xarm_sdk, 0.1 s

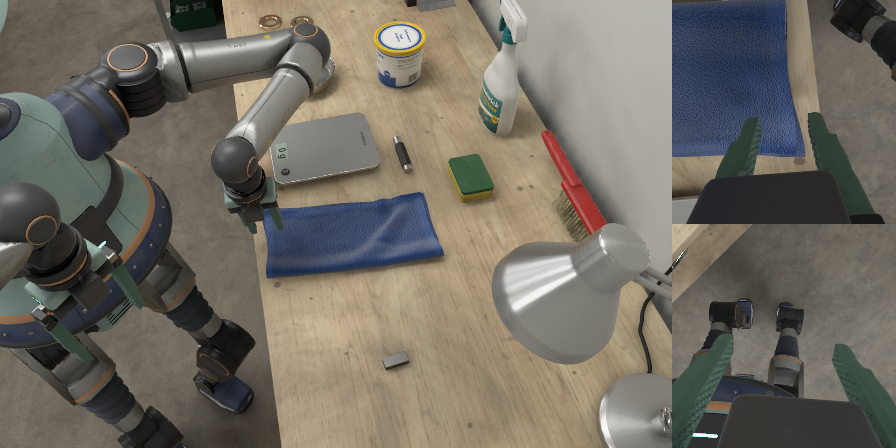R 315 -95 237, 0 0 -100, 0 -100 0, 80. L 276 234 53, -9 19 -98, -77 -63 -5, 38. Camera 786 -198 889, -38 48 -79, 83 56 -6
right.set_servo_cartesian([315.2, -94.6, 236.8, -180.0, -0.1, -0.1])
right.set_gripper_position(850)
left.set_servo_cartesian([276.0, 234.5, 53.2, -176.8, 11.9, -50.0])
left.set_gripper_position(400)

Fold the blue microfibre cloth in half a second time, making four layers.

left.set_servo_cartesian([278.3, 235.8, 47.7, -176.9, 11.3, -50.0])
